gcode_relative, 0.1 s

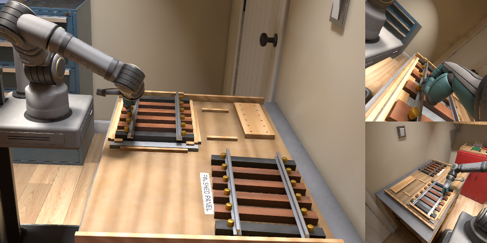R 329 -96 75, -5 28 -96, 11 95 28, 0, tips 18 37 67, 15 39 104, 5 37 63. Base. Camera 421 -1274 578, 5 91 -41, 100 -3 6

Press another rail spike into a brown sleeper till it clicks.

G91 G1 X0.3 Y-1.1 Z-1.7
M100 (index) -0.1 1.1 1.0
